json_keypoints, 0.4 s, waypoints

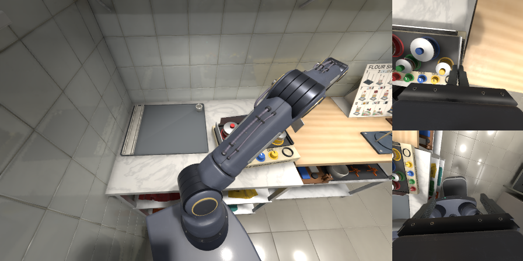R 369 -80 463, 0 0 -100, 0 -100 0, 110. L 607 371 197, 1 9 -100, 97 -23 -1, 3. Base. Head 68 52. Camera 2 70 718, 23 57 -79, 93 -38 0
{"right": {"points": [369.5, -79.7, 583.2, 369.3, -14.8, 463.2, 369.3, -144.8, 463.3]}, "left": {"points": [606.4, 360.5, 316.7, 618.7, 368.7, 197.1, 596.0, 374.0, 197.4]}, "base": [0.0, 0.0, 0.000], "head": [1.186, 0.909]}

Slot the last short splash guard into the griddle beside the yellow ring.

{"right": {"points": [369.0, -79.5, 583.4, 368.8, -14.6, 463.4, 368.9, -144.6, 463.4]}, "left": {"points": [621.2, 350.4, 259.9, 633.3, 358.9, 140.3, 613.5, 363.4, 140.4]}, "base": [0.1, 0.1, 0.000], "head": [1.184, 0.908]}
